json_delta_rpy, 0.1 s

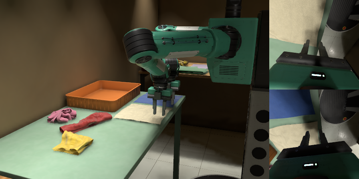R 350 43 52, 2 1 -100, -100 1 -2, 34. L 351 224 51, 3 0 -100, -100 1 -3, 33. Base. Camera 19 1396 489, 35 -90 -26, -93 -36 -1

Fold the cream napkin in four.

{"right": {"position": {"x": -1.2, "y": 1.4, "z": -8.3}, "rotation": {"roll": -0.1, "pitch": -0.2, "yaw": 0.0}, "grip": 0.27}, "left": {"position": {"x": -2.3, "y": 1.6, "z": -9.0}, "rotation": {"roll": 0.0, "pitch": -0.2, "yaw": 0.0}, "grip": 0.27}}
